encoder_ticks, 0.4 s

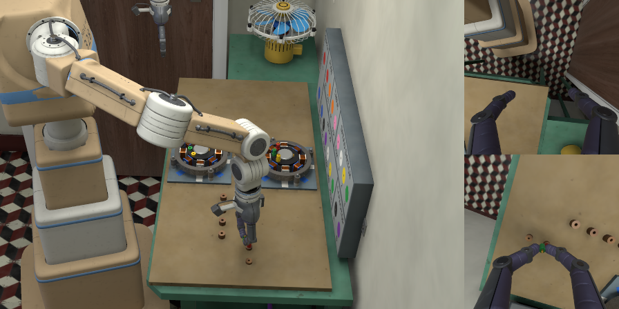R joints 88 55 -119 69 -60 9 14, 394 -507 897, 0 0 -100, -6 100 0, 6, tips 0 -11 146, 0 12 146. L joints 104 39 -117 117 -69 1 69, 341 270 986, 0 0 -100, 12 99 0, 89, tips 0 53 146, 0 -52 147. Torso joints 604. Base. Camera 61 -1450 2049, 22 72 -66, 96 -27 3
3050,2673,695,2838,1363,2149,2204,6,0,-11,146,0,12,146,3234,2490,716,3377,1265,2064,2831,89,0,53,146,0,-52,147,604,0,0,2048

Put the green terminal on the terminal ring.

3085,2668,724,3052,1318,2062,2212,0,0,-2,142,0,1,142,3234,2490,716,3376,1265,2064,2831,89,0,54,146,0,-52,147,605,0,0,2048
